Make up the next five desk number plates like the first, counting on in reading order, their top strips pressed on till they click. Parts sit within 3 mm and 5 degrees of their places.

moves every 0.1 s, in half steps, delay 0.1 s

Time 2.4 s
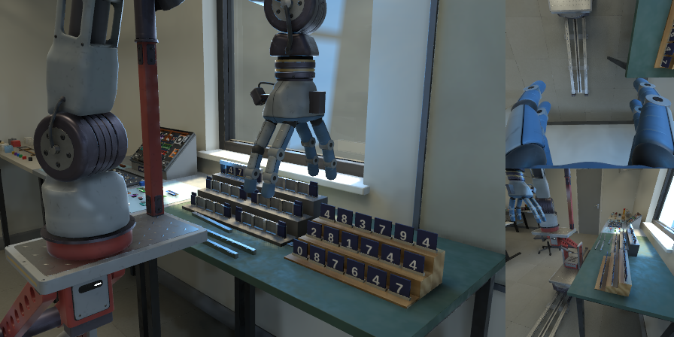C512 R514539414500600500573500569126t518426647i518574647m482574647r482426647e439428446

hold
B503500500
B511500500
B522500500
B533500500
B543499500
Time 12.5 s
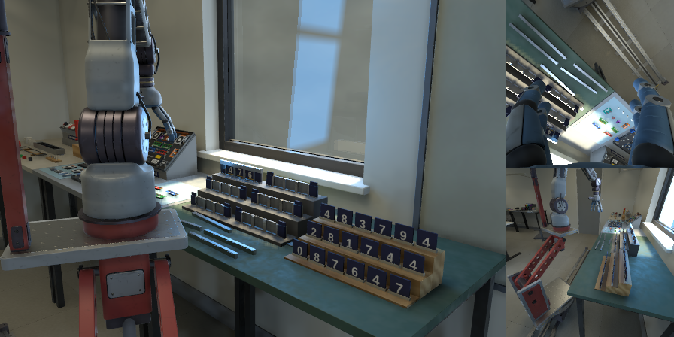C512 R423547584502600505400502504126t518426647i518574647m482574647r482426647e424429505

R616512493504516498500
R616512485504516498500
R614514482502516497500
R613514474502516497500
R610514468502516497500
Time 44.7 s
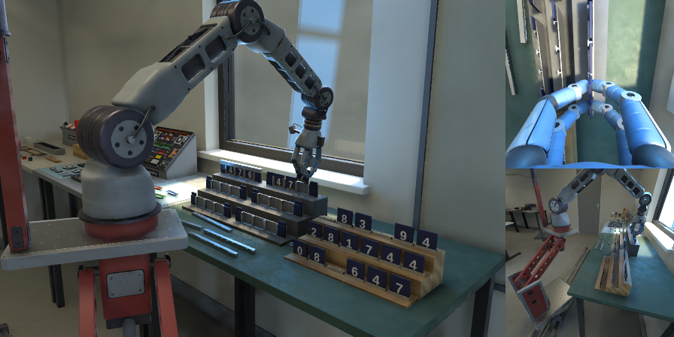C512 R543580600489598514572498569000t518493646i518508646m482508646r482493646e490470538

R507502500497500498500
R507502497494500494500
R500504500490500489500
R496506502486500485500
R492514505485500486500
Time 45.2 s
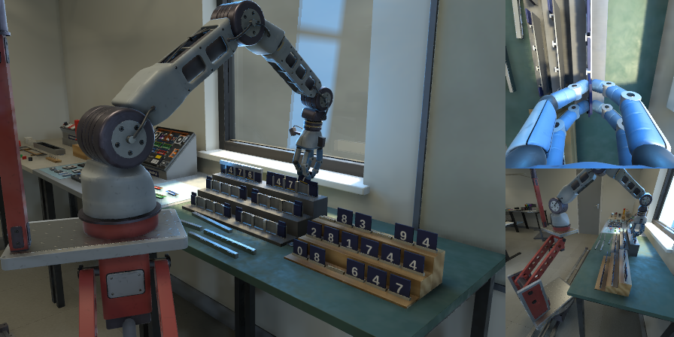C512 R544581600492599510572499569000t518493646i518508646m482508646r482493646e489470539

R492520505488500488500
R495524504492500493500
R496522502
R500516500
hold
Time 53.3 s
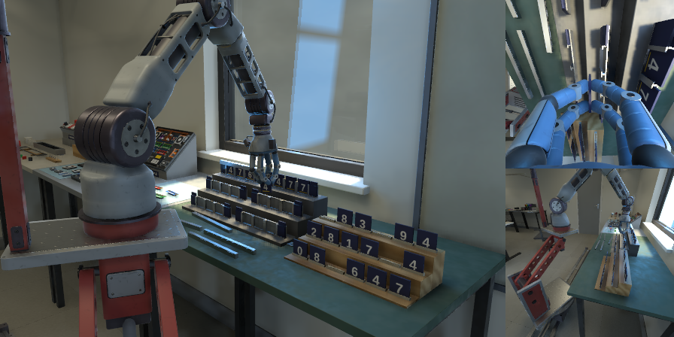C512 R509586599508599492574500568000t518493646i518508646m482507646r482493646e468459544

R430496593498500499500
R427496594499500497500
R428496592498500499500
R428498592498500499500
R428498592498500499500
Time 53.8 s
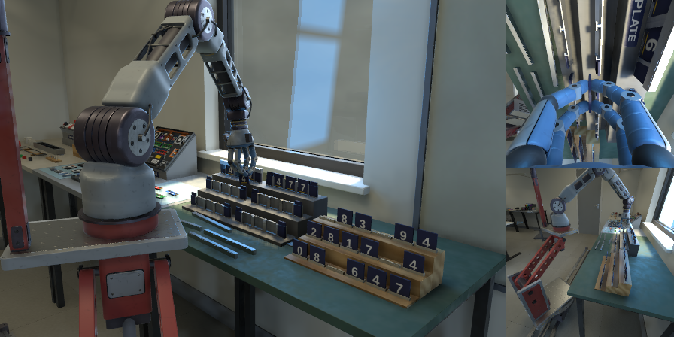C512 R491585623509599490574500568000t518493646i518508646m482507646r482493646e457466557

R427496594499500497500
R427496594499500497500
R428500592498500499500
R430506589498500499500
R438516580498498499500
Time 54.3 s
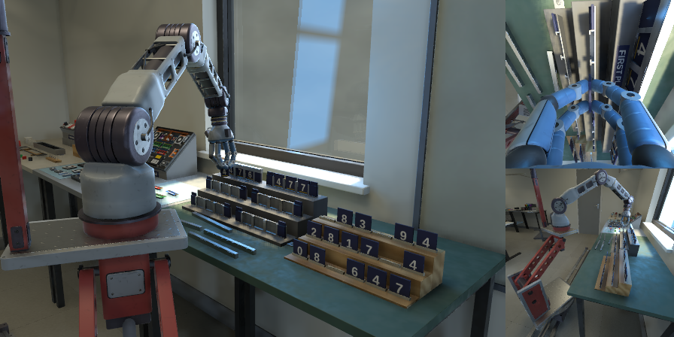C512 R473584647511599488574500567000t518493646i518508646m482507646r482493646e447480570

R459528553
R483536525
R497526505
hold
hold
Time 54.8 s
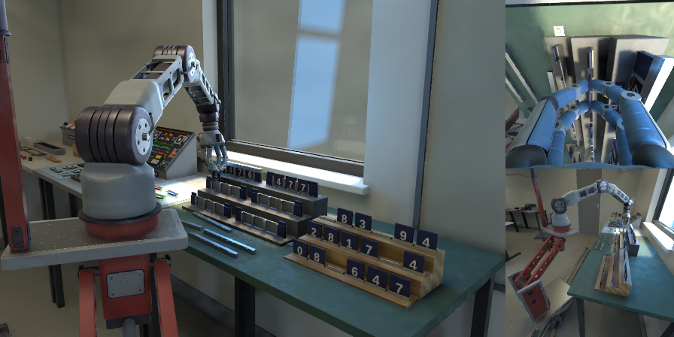C512 R466590656511599487573500568000t518493646i518508646m482507646r482493646e443494578

Ri500484492r500515493
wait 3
R499500502
R498500503502500501500
R498506503
R502508501
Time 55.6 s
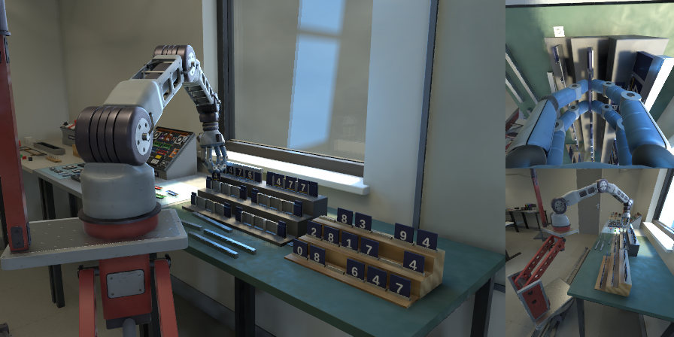C512 R466590657511599488573500568000t518493646i518508646m482507646r482493646e443494578

R502508504
R503504507502500501500
R499502506502500504500
R497502505506500506500
R499504502512500512500
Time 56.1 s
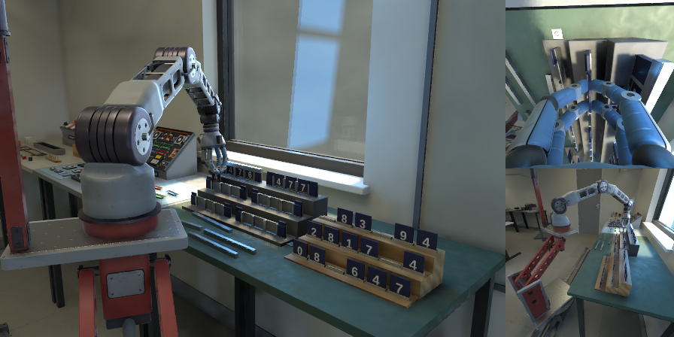C512 R466592658509599489573500568000t518493646i518508646m482508646r482493646e443495578

R505508496515500514500
R507514492515500514500
R505520491513500513500
R503528495
R502530497
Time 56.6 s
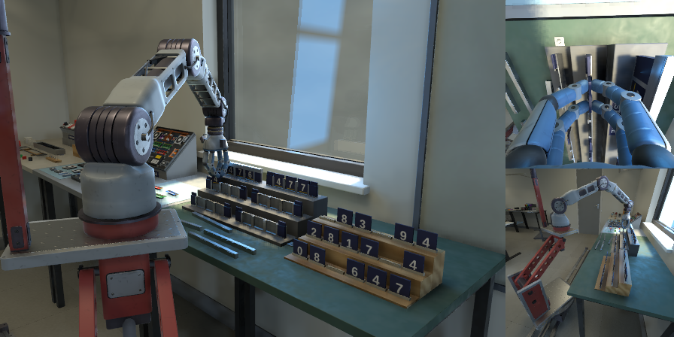C512 R466594657500600500573500568000t518493646i518508646m482508646r482493646e447489575

R499524497
R500508500
hold
hold
R500498500t500508496i500488494m500489495r500511495
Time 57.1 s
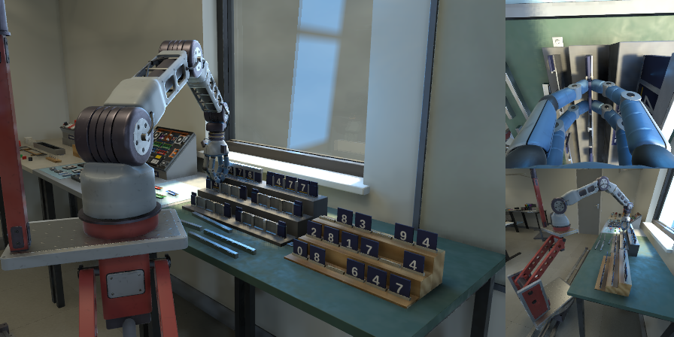C512 R466598657499600501573500568000t518493646i518508646m482508646r482493646e448490575

Rt500503499i500496499m500496499r500504499
R500498500t500499500i500501500m500501500r500499500
R500498500
R500496500r500499499
R500490500t500499500i500501500m500501500
R503476495t500497500i500503500m500503500r500497500
R511466486t500494500i500505500m500505500r500495500
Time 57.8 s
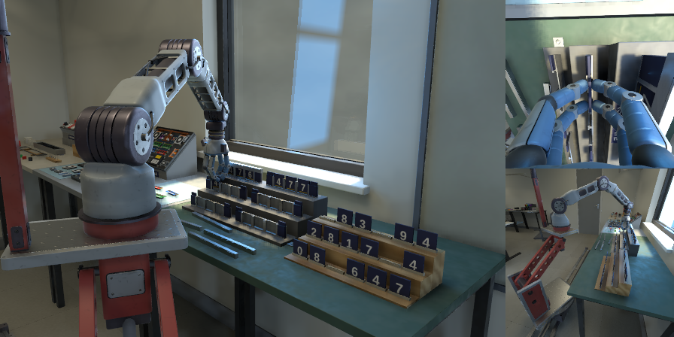C512 R466597657499600501573500568004t518491647i518510646m482510646r482490646e448490575

R532470458m500504500
R552482433t500497500i500502500
R565490415
R568496410
R569500408
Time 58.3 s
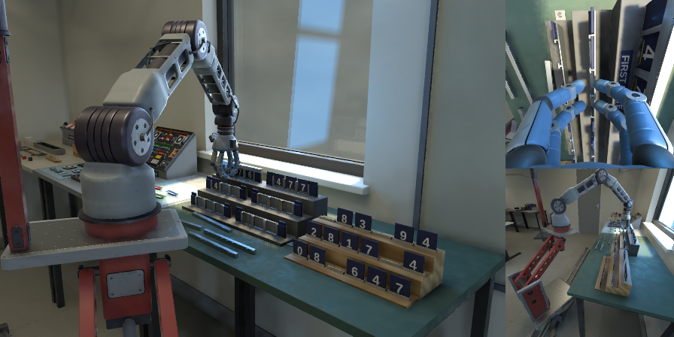C512 R479591640499600501573500568013t518485647i518514646m482514646r482486646e454475565

R569500408
R568500410
R568498410
R568500410498500499500
R568500410
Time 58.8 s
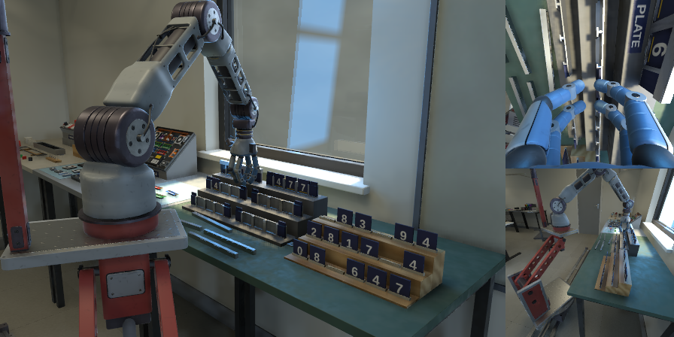C512 R496591616499600501573500568013t518485647i518514646m482514647r482486646e464465554

R568502410
R568502410
R568502410
R568502410
R569502408
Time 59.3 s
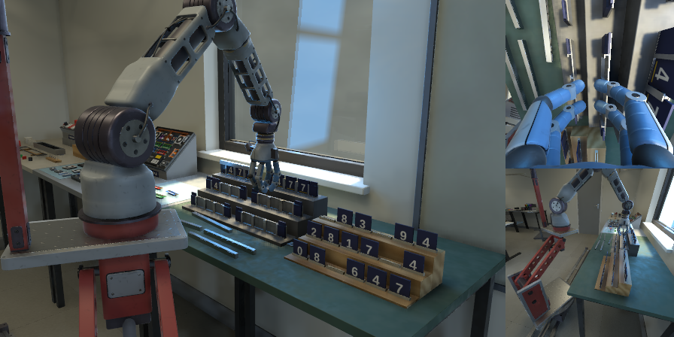C512 R512592596499600501573500568013t518485647i518514646m482514647r482486646e472461544

R568504410499500497500
R570502411
R568502410
R570502411
R568504410
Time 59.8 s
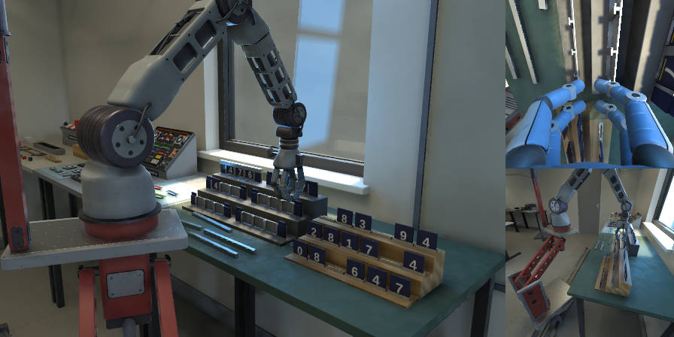C512 R529592572500600501573499568013t518485647i518514646m482514647r482486646e482458532

R568504410
R568504410
R568502410
R568502410
R568506410
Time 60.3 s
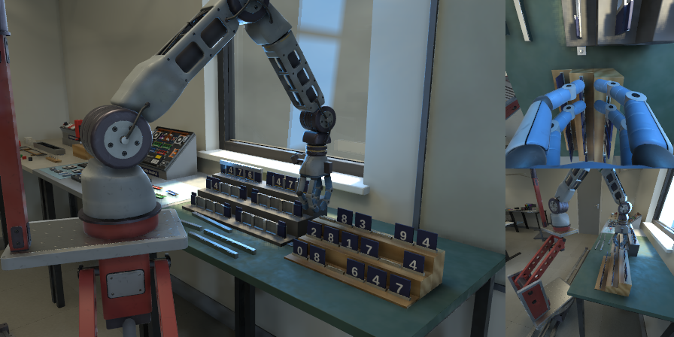C512 R546593549500600501573500568013t518485647i518514646m482514647r482486646e492459520

R570510411
R570510411
R568510410498500499500
R568512410
R566514413
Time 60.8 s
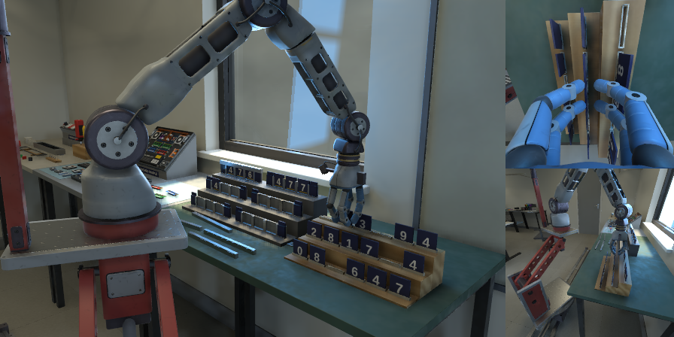C512 R563596526500600501573500568013t518485647i518514646m482514647r482486646e502463507

R557530424
R545544441
R525552466
R510544487
R500526500
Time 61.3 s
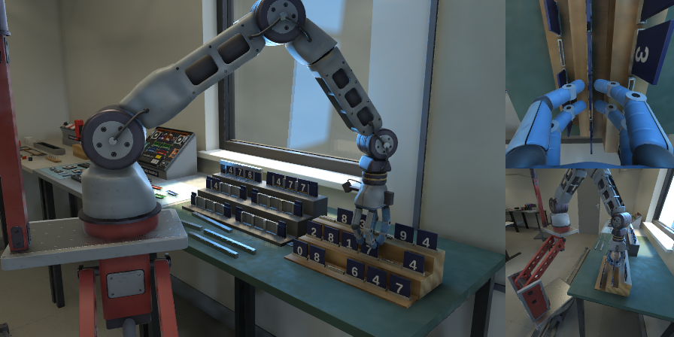C512 R574605511500600500573500568013t518485647i518514646m482514647r482486646e511471498

hold
R499506502i500502501m500503501
Ri500503501
Rm500504501
Ri500504502
Rm500505502
Ri500504502
Rm500505502
Ri500504501
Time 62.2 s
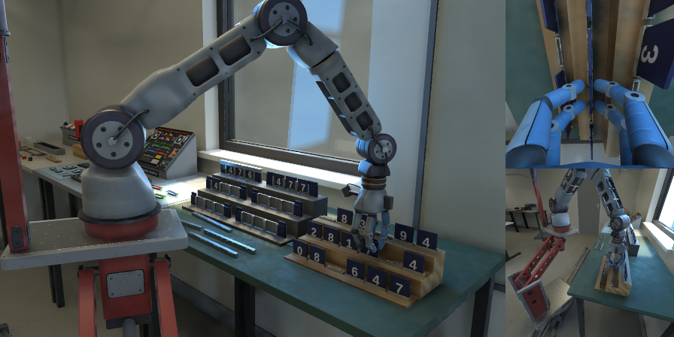C512 R574606510501600501573499568012t518485647i518513647m482513646r482486646e512473498

Rt500502500i500500501m500501501r500501501
R501504503497502501500t500505500i500496500m500496500r500504500
Rt500505500i500495500m500496500r500504500
Rt500505500i500494500m500495500r500505500
R497506501t500505500i500495500m500495500r500504500
R499506502500500500500t500501500i500499500m500495500r500505500
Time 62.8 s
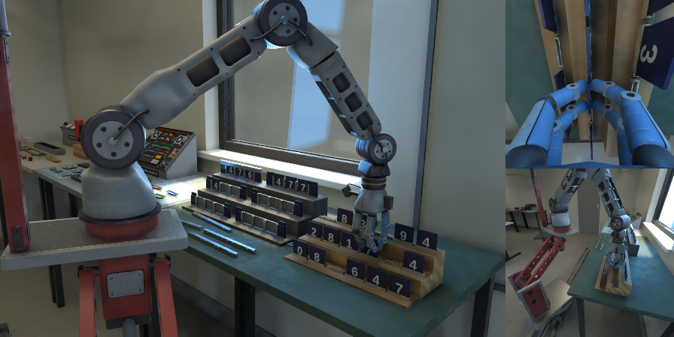C512 R575607511501600500574500568002t518491647i518508647m482509647r482490647e512473498

R499504502t500502499i500498499m500499499r500501499
R499500502t500506497i500492496m500493496r500507497
R499494502t500511495i500486493m500487493r500513493
R499470502t500513494i500483492m500484492r500517492
R498444503
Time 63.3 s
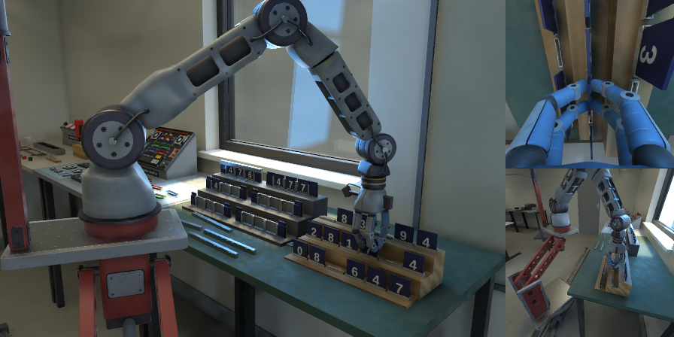C512 R574606511501600500573499568000t518492647i518507646m482507646r482492646e512473498

R490422513r500515493
R478418529
R458438554498500499500
R441470579
R431492592497500498500
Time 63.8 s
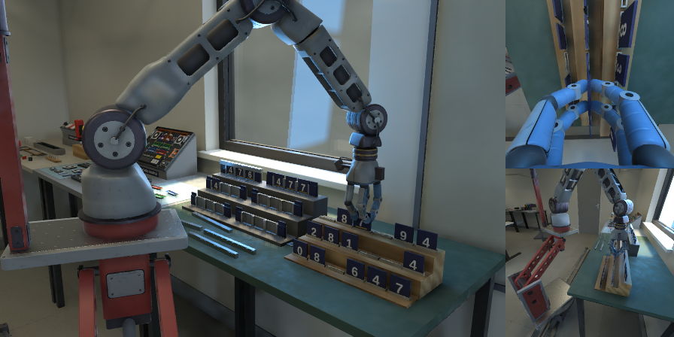C512 R567589521502600499574499568000t518492646i518507646m482507646r482492646e501460503

R431496592497500498500
R430496593
R431496592498500499500
R431496592498500499500
R431496592497500498500
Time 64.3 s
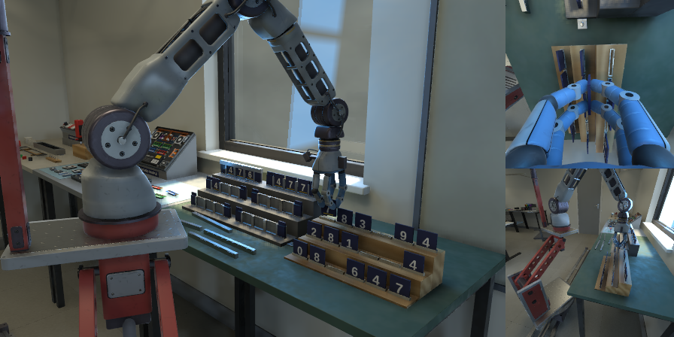C512 R551588543503600497574500568000t518492646i518507646m482507646r482492646e493457514

R431496592
R430496593498500499500
R431496592498500499500
R431496592499500497500
R433496593499500497500
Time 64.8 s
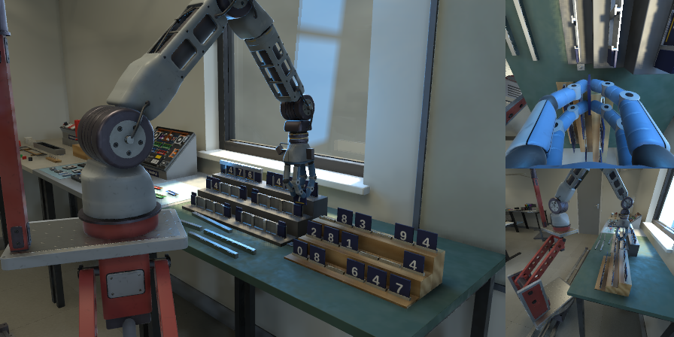C512 R534587566505600494574500568000t518492646i518507646m482507646r482492646e482455527

R431496592498500499500
R431498592497500498500
R431496592
R430496593498500499500
R433496593498500499500
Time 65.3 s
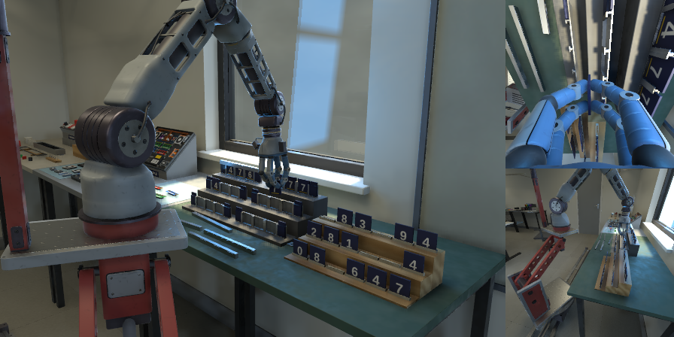C512 R515586592508599492574500568000t518492646i518507646m482507646r482492646e470458542

R431498592498500499500
R431496592498500499500
R431494592499500497500
R433496593498500496500
R431496592
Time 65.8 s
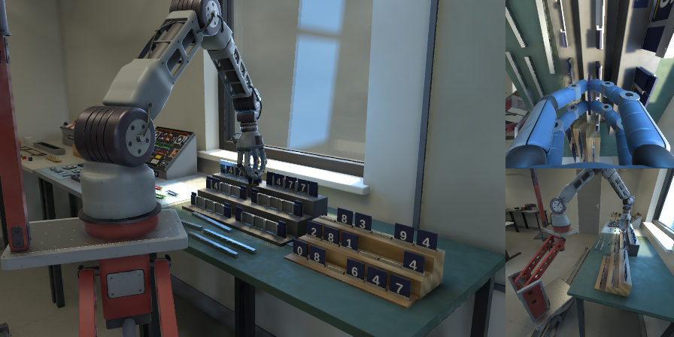C512 R497585616510599490574500568000t518492646i518507646m482507646r482492646e460464555

R432498594498500499500
R431496592498500499500
R431500592
R434506587498500499500
R441516579498500499500
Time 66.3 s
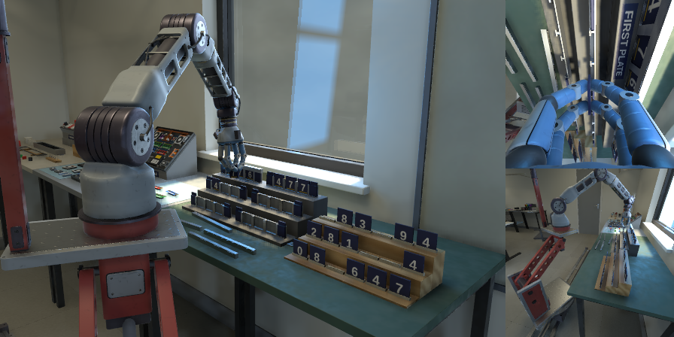C512 R480584639511599488574500567000t518492646i518507646m482507646r482492646e450477568

R462528552
R484534523501500498500
R497524505
R499510502
hold
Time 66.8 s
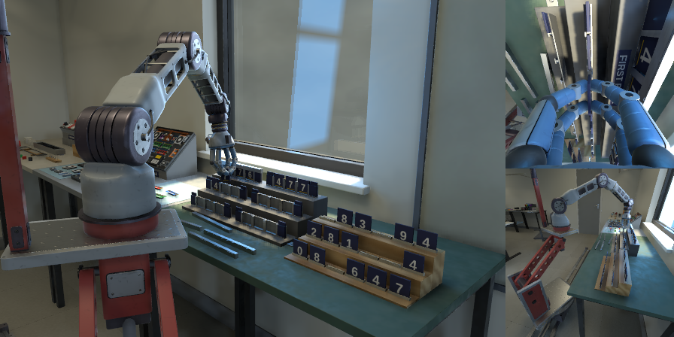C512 R475590646512598487574500567000t518492646i518507646m482507646r482492646e448485573

hold
R501500498
hold
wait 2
R500504500499498502500
R500510500499496502500
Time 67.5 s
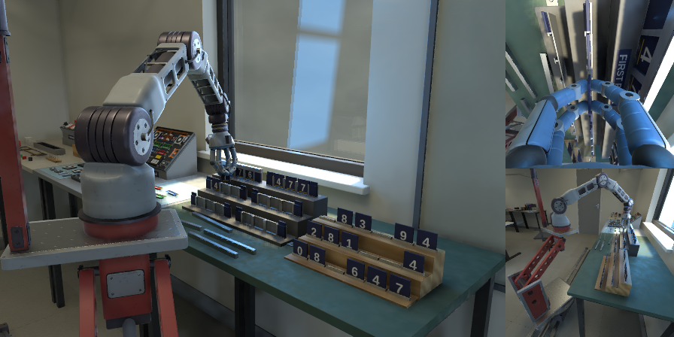C512 R475590646512598487574500568000t518492646i518507646m482507646r482492646e448485573

R500514500
R500512500
R501508503
R503502507502500501500
R500500507503500502500
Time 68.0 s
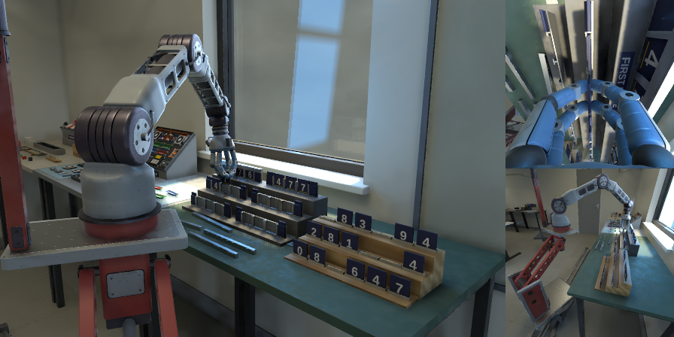C512 R476593647511599487573501569000t518492646i518507646m482507646r482492646e448487573

R496502507506500506500
R499504502512500512500
R505508496515500514500
R504514493515500514500
R504520493512500512500
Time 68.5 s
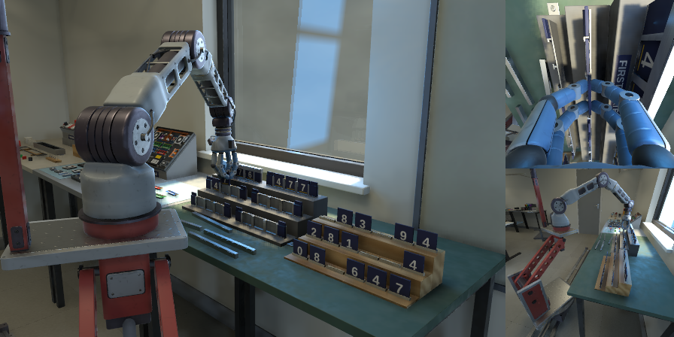C512 R476595647503600497573500569000t518492646i518507646m482507646r482492646e451483571

R503522495508500507500
R502522497
R501516498502500501500
hold
hold
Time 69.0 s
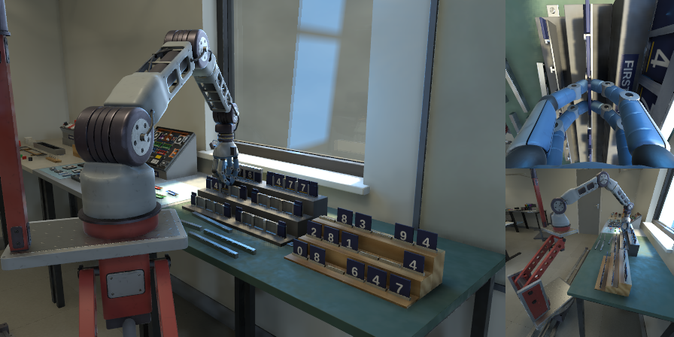C512 R476599646499600501573500569000t518492646i518507646m482507646r482492646e453484571

hold
R500500500t500506497i500491496m500492497r500507497
R500498500t500499500i500499500m500499500r500501500
Ri500501500m500501500r500499500
hold
R500496500t500500499i500501499m500501499r500500499
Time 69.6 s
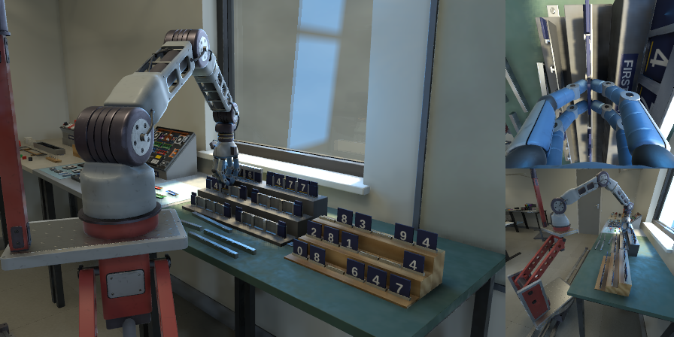C512 R476598646499600501573500569002t518490647i518509647m482509646r482490646e453484571

R501490498t500499500r500499500
R504476493t500495500i500505500m500505500r500495500
R514466485i500506500r500495500
R534470462
R556482438i500502500
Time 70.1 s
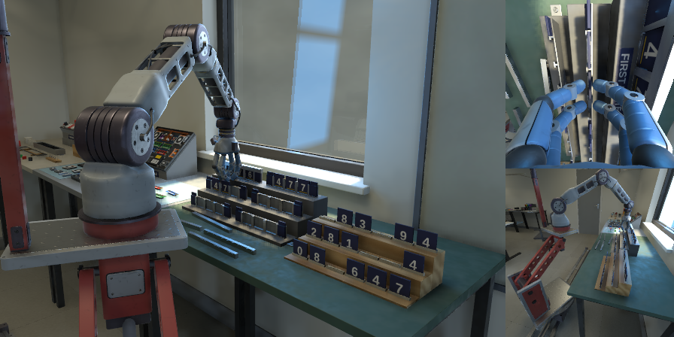C512 R478593644499600501573500569011t518486647i518513646m482513646r482486646e453480569

R571492421r500500501
R574494416m500501500
R575496414
R575496414498500499500
R576496415
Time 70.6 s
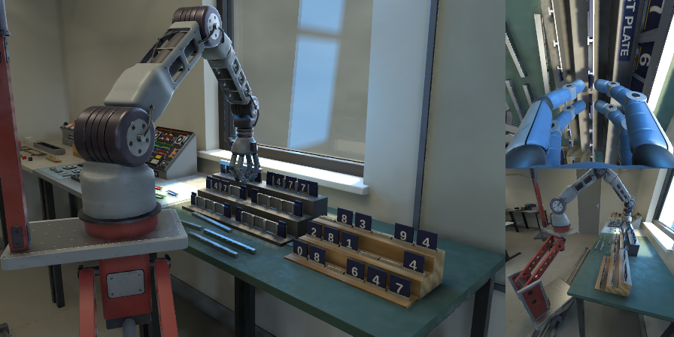C512 R495591624499600501573500569013t518485647i518515646m482514646r482485647e462470558

R576496415
R576496415
R575496414
R575496414
R575496414
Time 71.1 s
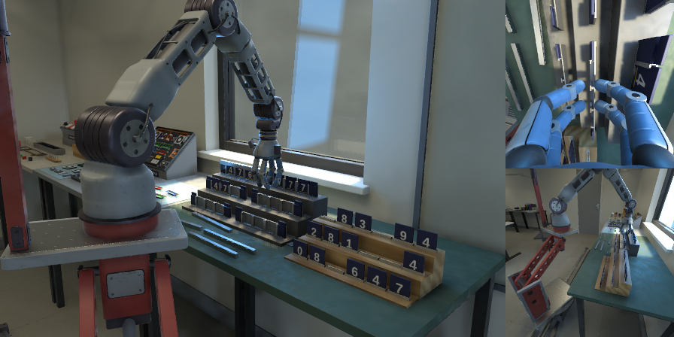C512 R515590602499600500572500569013t518485647i518515646m482514646r482486647e472464547

R574498416498502499500
R575496417
R575496417
R576496415
R575496414
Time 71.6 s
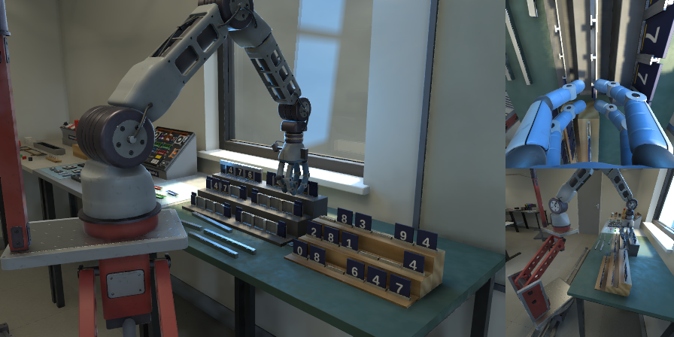C512 R535589578500600500573500568013t518485647i518515646m482514646r482486647e485461533

R575496414
R574496416
R575498417
R575498417
R574500416
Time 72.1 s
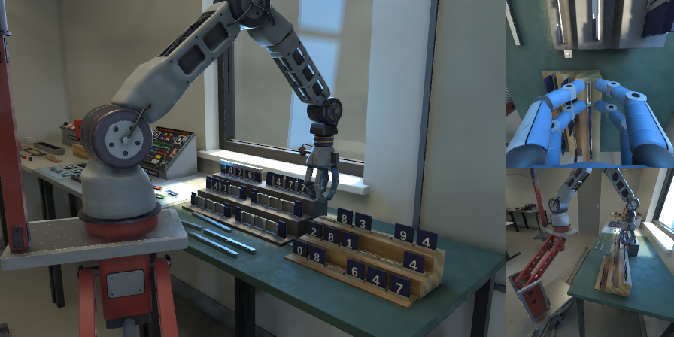C512 R553588558500600500573500568013t518485647i518515646m482514646r482486647e492461523

R565514427
R554532441
R529544466
R513542487
R500528500
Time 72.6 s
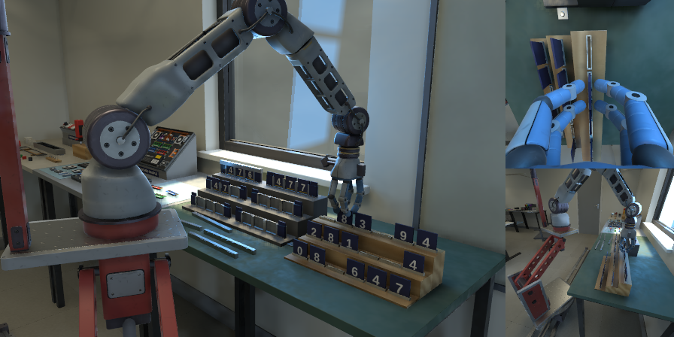C512 R565595543500600500573500568013t518485647i518515646m482514646r482486647e502467515

hold
hold
hold
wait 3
R500498500t500504500i500497500m500497500r500504500
R501496498501502498500t500505500i500496500m500496500r500506500
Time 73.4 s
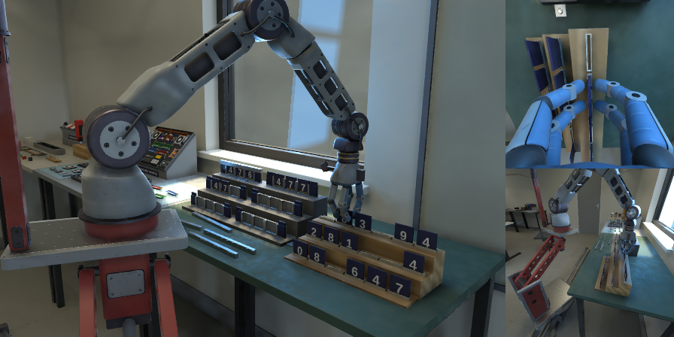C512 R565597543500600500573500568012t518486647i518514646m482514646r482486647e503468516

Rt500505500i500495500
R500500500t500505500i500495500m500496500r500506500
Rt500505500i500495500m500496500r500506500
Rt500503500i500499500m500496500
R500498500t500503498i500495498m500496498r500505497
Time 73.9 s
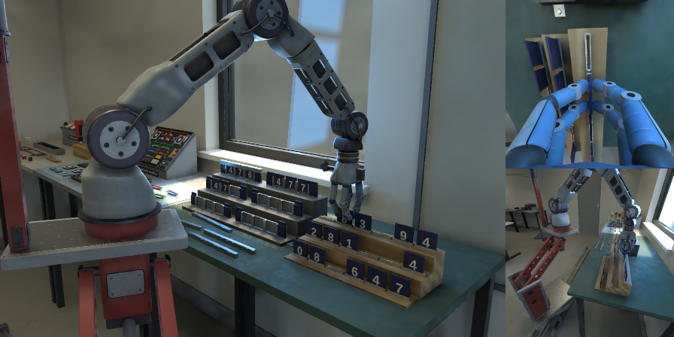C512 R565597543501600500574499568001t518492647i518510647m482510647r482493648e503468515

R500492500t500507496i500489495m500490495r500511494
R500470500t500511494i500483491m500484492r500516491
R499446502i500483492r500516492
R489426514
R473426530501500503500
